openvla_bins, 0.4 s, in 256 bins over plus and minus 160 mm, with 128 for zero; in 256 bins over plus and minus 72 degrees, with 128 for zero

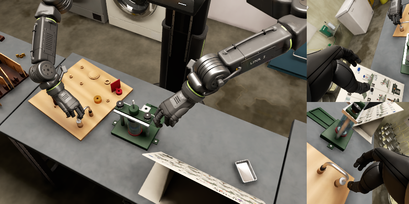R -299 40 1046, -1 59 81, 80 49 -35, 34, tips 13 16 104, 20 63 106, 5 63 105, -8 34 55, -18 33 50. L 47 50 787, -2 59 81, 92 -31 24, 50, tips 12 -8 104, 20 -70 106, 5 -71 105, -8 -34 56, -18 -33 50. Base. Camera 985, 2 -59 -81

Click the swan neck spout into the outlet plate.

128 129 128 128 127 127 109 128 128 128 128 128 128 128 128 128 128 128 128 128 128 128 128 128 128 128 128 128 157 128 128 128 128 128 128 128 128 128 128 128 128 128 128 128 128 128 128
